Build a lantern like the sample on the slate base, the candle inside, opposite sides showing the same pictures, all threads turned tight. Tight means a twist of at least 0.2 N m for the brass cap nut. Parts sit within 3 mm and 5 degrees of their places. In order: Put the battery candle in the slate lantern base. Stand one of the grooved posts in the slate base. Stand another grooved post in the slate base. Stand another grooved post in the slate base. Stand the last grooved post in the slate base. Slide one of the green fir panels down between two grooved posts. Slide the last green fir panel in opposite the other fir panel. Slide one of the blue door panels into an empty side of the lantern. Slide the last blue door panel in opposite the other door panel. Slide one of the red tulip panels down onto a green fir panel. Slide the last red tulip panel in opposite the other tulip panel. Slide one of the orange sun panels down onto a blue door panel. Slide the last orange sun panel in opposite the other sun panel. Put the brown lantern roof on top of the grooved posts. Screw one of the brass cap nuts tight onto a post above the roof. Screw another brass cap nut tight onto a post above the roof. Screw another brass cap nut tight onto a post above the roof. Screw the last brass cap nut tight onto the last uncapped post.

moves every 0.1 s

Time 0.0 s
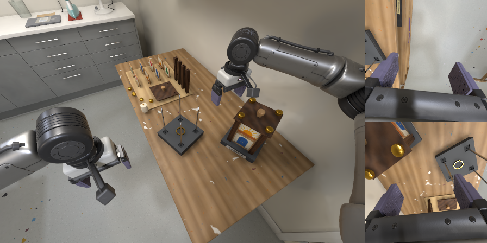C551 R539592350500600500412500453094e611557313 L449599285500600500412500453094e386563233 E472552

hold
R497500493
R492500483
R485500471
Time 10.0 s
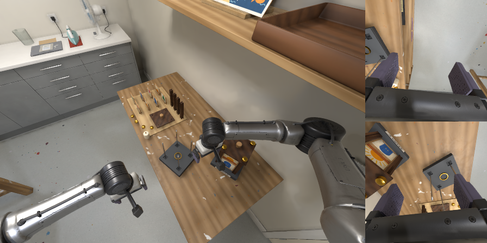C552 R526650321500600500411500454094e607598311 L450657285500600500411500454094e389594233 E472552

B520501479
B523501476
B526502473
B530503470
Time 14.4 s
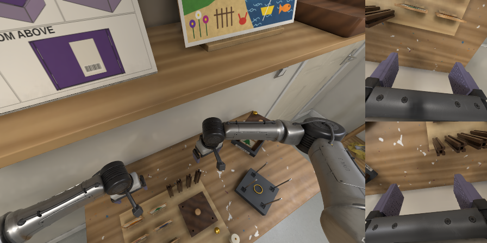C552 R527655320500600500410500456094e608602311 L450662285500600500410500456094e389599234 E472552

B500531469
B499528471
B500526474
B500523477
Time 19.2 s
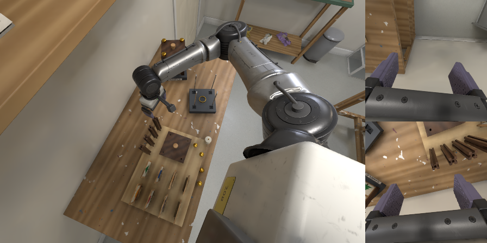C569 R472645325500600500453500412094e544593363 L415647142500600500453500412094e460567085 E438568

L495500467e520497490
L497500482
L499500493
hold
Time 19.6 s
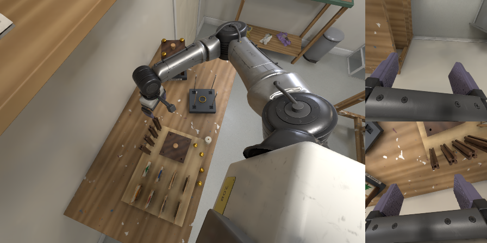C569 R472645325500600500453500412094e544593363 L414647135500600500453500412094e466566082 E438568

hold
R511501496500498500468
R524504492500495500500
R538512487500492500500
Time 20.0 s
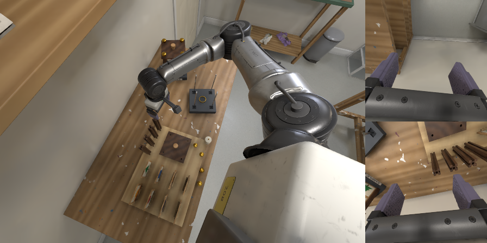C569 R476646324500600500456500410091e547593363 L414647135500600500453500412094e466566082 E438568

R545520484500491500500
R548525483500490500500
R549527483500490500500
R548528483500490500500
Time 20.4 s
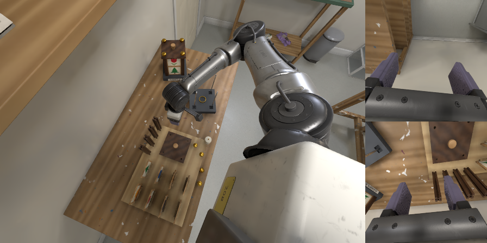C569 R495655317500600500469500405062e561594363 L414647135500600500453500412094e466566082 E438568

R548530483500490500500
R547531484500490499500
R546531484500490499500e522501496
R545532484499490500500
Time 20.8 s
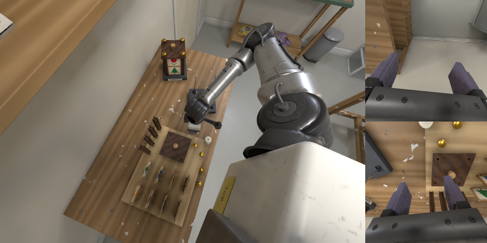C569 R517670309500600501485501401062e572595361 L414647135500600500453500412094e466566082 E438568

R543534484499490500500
R543537485500490500500
R539537486500490500500
R530534490500491500500
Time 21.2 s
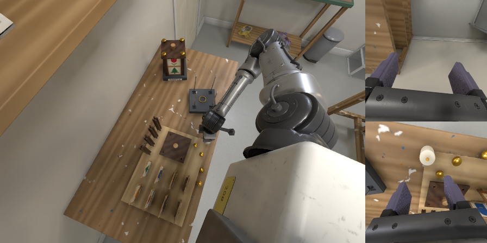C569 R534685303500600500499500400062e579598359 L414647135500600500453500412094e466566082 E438568

R519528494500493500500
R509517497
hold
hold
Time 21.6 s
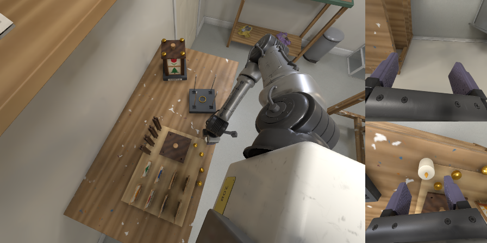C569 R538691302500600500504500400062e580602357 L414647135500600500453500412094e466566082 E438568

hold
hold
R500512500
R501525500
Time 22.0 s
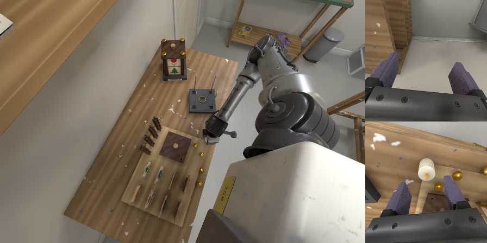C569 R537694302500600500504500400062e580603357 L414647135500600500453500412094e466566082 E438568

R501532499
R501531500e490516495
R500525500
R500518500
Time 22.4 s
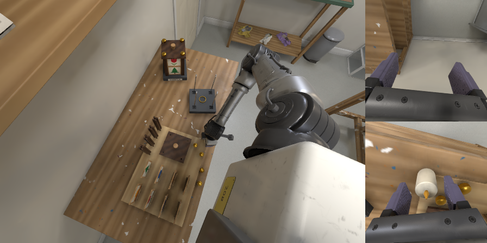C569 R538706302500600500503500400062e576609355 L414647135500600500453500412094e466566082 E438568

R500509500
hold
hold
R501500500500500499470
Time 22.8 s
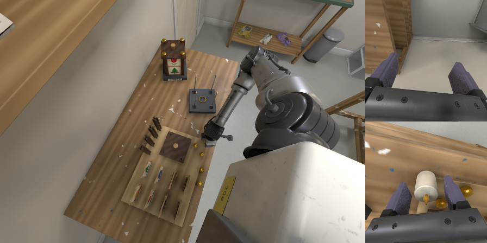C569 R538707302500600500503500400062e576611354 L414647135500600500453500412094e466566082 E438568

R501500500
hold
hold
hold
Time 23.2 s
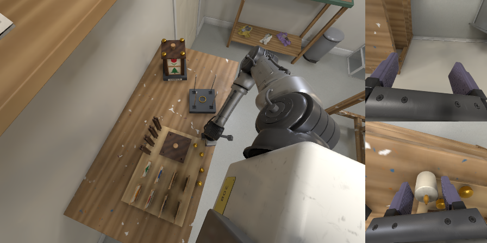C569 R538707302501600500503500400049e575611354 L414647135500600500453500412094e466566082 E438568

hold
hold
hold
hold
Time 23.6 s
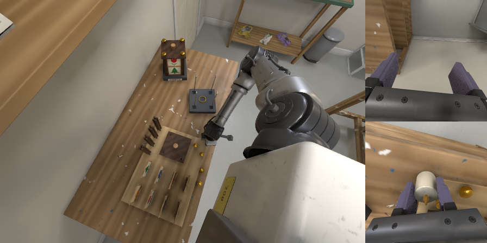C569 R538707302501600500503500400037e575611354 L414647135500600500453500412094e466566082 E438568

R500500500500500500494
hold
hold
hold
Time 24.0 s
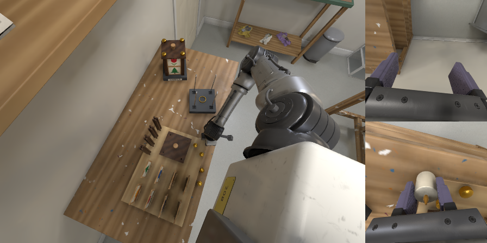C569 R538707302501600500503500400037e575611354 L414647135500600500453500412094e466566082 E438568

hold
hold
R500488501
R499476504
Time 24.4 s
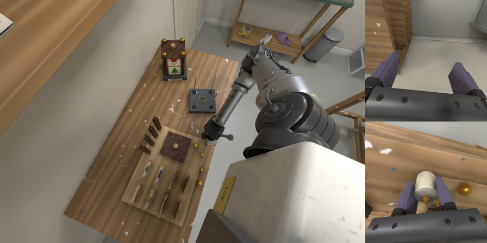C569 R538704302501600500504500400037e576610354 L414647135500600500453500412094e466566082 E438568

R499466515
R498463526500501500500
R498461535
R497462539500501500500
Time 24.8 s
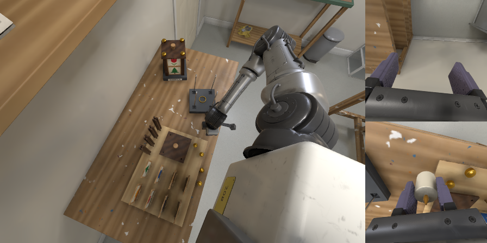C569 R537689313501600500503500400037e582596359 L414647135500600500453500412094e466566082 E438568

R497464542500501500500
R497466543500501500500
R497467544500501500500
R497467544500501500500
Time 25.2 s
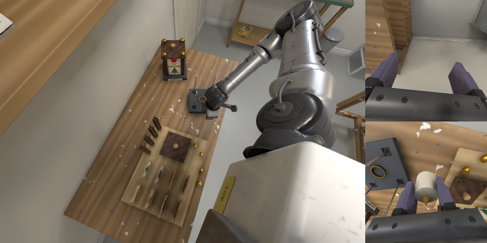C569 R536676329501600500501500400037e591578359 L414647135500600500453500412094e466566082 E438568

R497468545
R497469546500501500500
R497470547
R497471547501501500500
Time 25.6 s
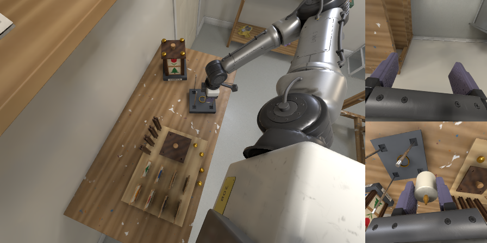C569 R535661350501600500500500400037e599566357 L414647135500600500453500412094e466566082 E438568

R496473547501501500500
R497475546500501499500
R497483539500501500500
R498491529500501500500
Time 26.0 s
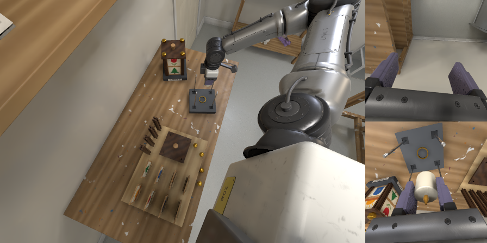C569 R534653366501600500499500400037e601562355 L414647135500600500453500412094e466566082 E438568

R499498515
hold
R500501500
hold
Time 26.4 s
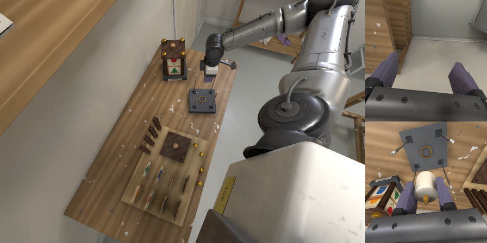C569 R534652370501600500498500400037e601563355 L414647135500600500453500412094e466566082 E438568

R500502500
R500512499
R500525499500500501500
R500538498
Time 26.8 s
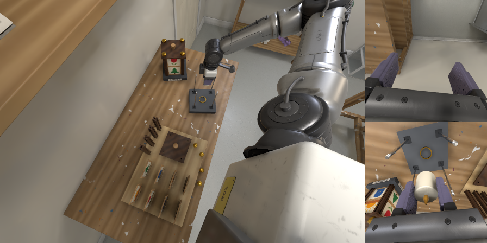C569 R534659370500600500498500400037e599565356 L414647135500600500453500412094e466566082 E438568

R501546500
R500551500
R500551500
R500550500
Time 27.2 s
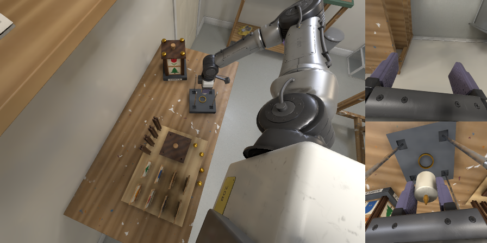C569 R534680370500600499498499400037e592575359 L414647135500600500453500412094e466566082 E438568

R500548500501500500500e478527505
R500539500
R499528500
R501516500
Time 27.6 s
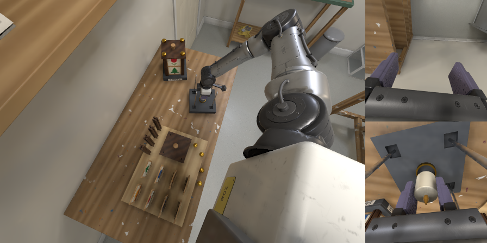C569 R534695370500600500498500400037e584585361 L414647135500600500453500412094e466566082 E438568

hold
hold
hold
hold
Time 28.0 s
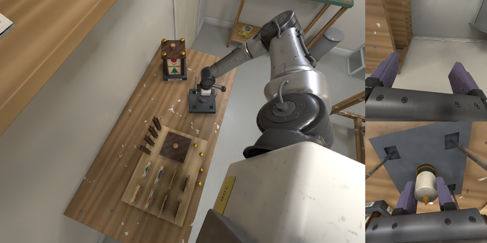C569 R534696370500600500498500400037e584586361 L414647135500600500453500412094e466566082 E438568

hold
R500503500
R500507500
R500509499
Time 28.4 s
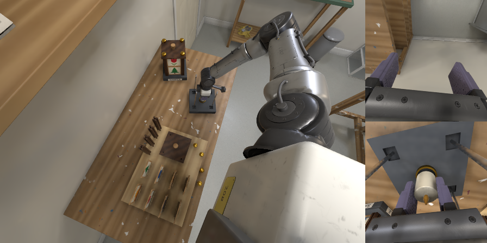C569 R534697370500600500498500400037e583586361 L414647135500600500453500412094e466566082 E438568

R500509499
R501508500
R501507500
R500505500
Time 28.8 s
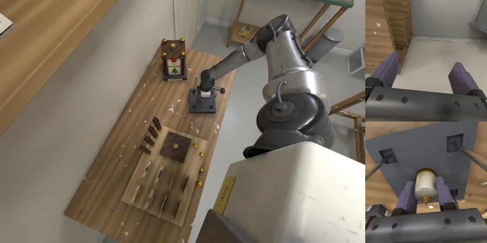C569 R534701370500600500498500400037e582589361 L414647135500600500453500412094e466566082 E438568

R500504500
hold
hold
hold
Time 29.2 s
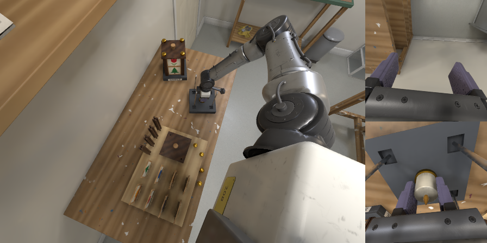C569 R534701370500600500498500400037e581589361 L414647135500600500453500412094e466566082 E438568

R500501500500500500515
hold
hold
hold
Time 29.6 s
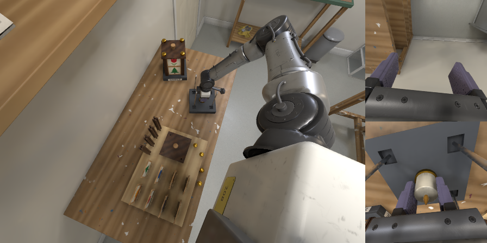C569 R534701370500600500498500400038e581589361 L414647135500600500453500412094e466566082 E438568

hold
hold
hold
hold
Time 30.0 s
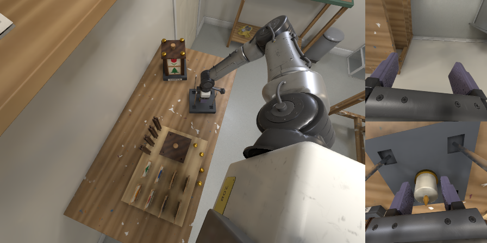C569 R534701370500600500498500400052e581589361 L414647135500600500453500412094e466566082 E438568

hold
hold
R500487500
R500473500500499500496
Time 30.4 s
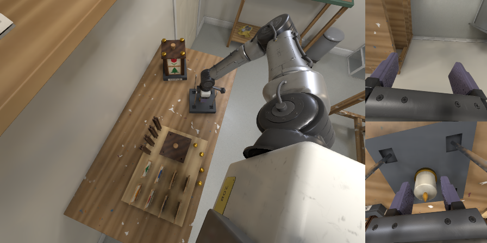C569 R534698369500600500498500400052e582588361 L414647135500600500453500412094e466566082 E438568

R500461500500497500500
R499456499500493500500
R496450498500488500500
R494447496500485500500
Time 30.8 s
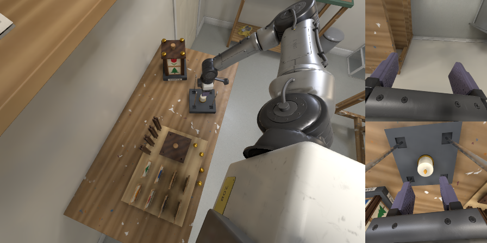C569 R533679369500600501511501401048e590577360 L414647135500600500453500412094e466566082 E438568

R489445493499483500500
R485447489499482500500
R478451484499482500500
R472456480500483500500
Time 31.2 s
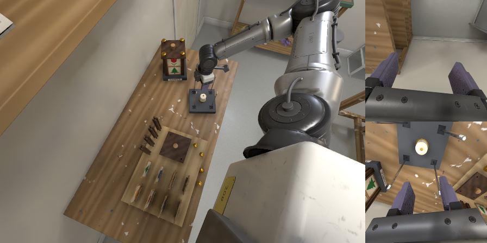C569 R526657364500600500535500406048e595569358 L414647135500600500453500412094e466566082 E438568

R465463475500483500500
R460471472500483500500
R456480469499482500500
R454488468499482500500
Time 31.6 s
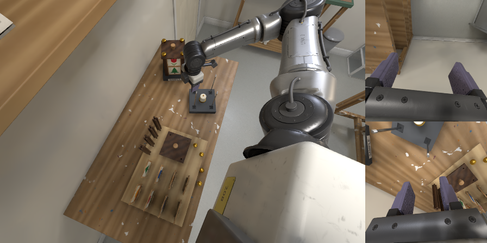C569 R509646352500600500557500418048e588573361 L414647135500600500453500412094e466566082 E438568

R454496467500483500500e455524511
R453503467500483500500
R454508467500483500500
R455513467500483500500
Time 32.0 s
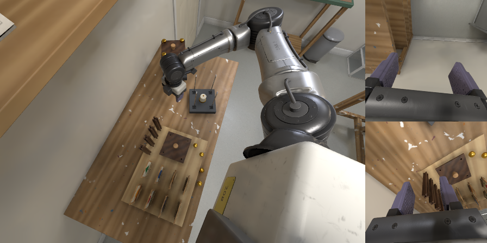C569 R492648340500600500573500432048e568584365 L414647135500600500453500412094e466566082 E438568

R456518468500483500500
R457522469500483500500
R459526470500483501500
R463529473500483501500e454522488
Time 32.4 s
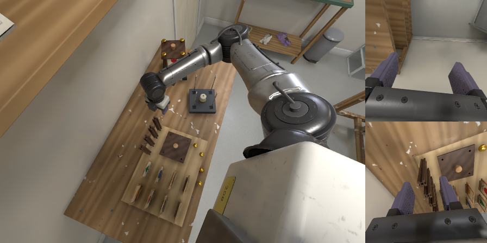C569 R472658326500600500589500455048e547596362 L414647135500600500453500412094e466566082 E438568

R472529480500486500500
R482525488500489500500
R492516494
hold
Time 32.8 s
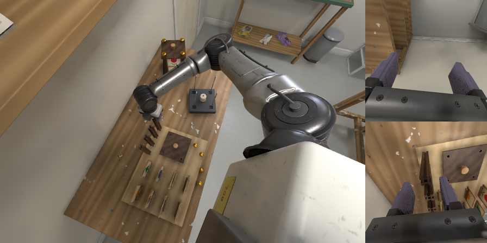C569 R466666321500600500594500467048e536602359 L414647135500600500453500412094e466566082 E438568

hold
hold
hold
R499510500
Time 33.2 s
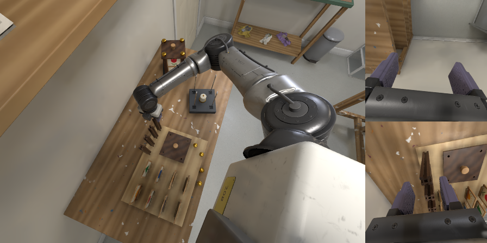C569 R466666321500600500594500467048e536602359 L414647135500600500453500412094e466566082 E438568

R499520499500501500500
R500526499
R500524499500501500500
R500520500
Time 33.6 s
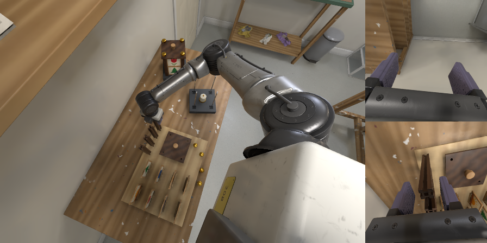C569 R465676321500600500594500465048e535606357 L414647135500600500453500412094e466566082 E438568

R500515500
R500508500
hold
hold
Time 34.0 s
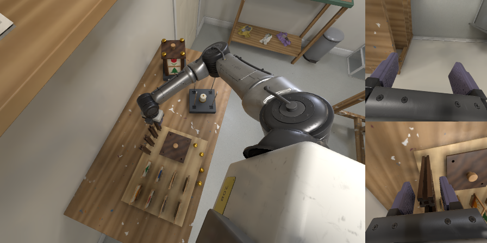C569 R465679321500600500594500465048e535608356 L414647135500600500453500412094e466566082 E438568

R500500500500500500460
R500500500500500500460
R500500500500500500460
hold
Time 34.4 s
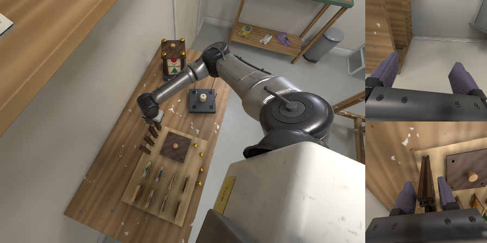C569 R465679321500600500594500465037e535608356 L414647135500600500453500412094e466566082 E438568

R500500500500500500460
R500500500500500500467
hold
hold
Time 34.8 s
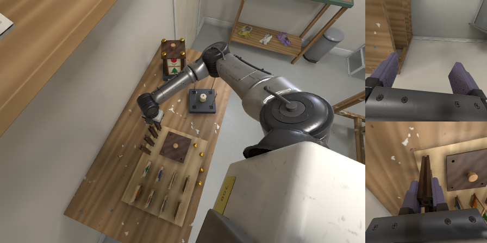C569 R465679321500600500594500465022e535608356 L414647135500600500453500412094e466566082 E438568

hold
hold
R500486500
R500472501500501500500
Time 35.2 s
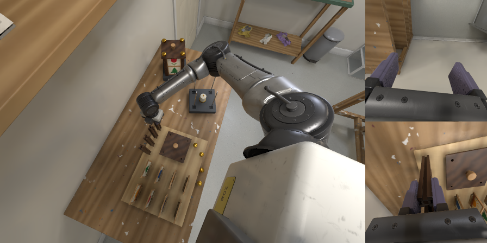C569 R465676321500600500594500465022e535607356 L414647135500600500453500412094e466566082 E438568

R501461502500503500500
R505459504500506500500
R513455509500511500500
R522454515500515500500e526473514
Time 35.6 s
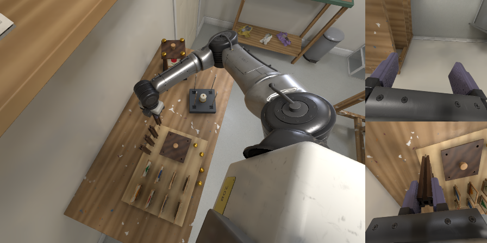C569 R468661323500600500590501457022e539600360 L414647135500600500453500412094e466566082 E438568

R529455520500517500500
R532459523499517500500
R536464525499517499500
R537465526500517499500
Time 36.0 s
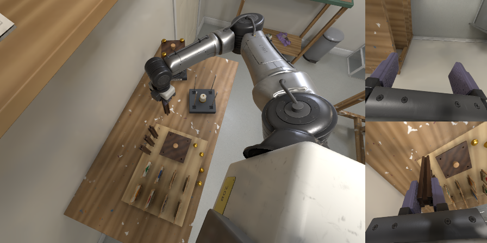C569 R483642333500600500575500434022e556588365 L414647135500600500453500412094e466566082 E438568

R539468527500517500500
R540471528500517500500
R542473529500517499500
R542475529500517499500
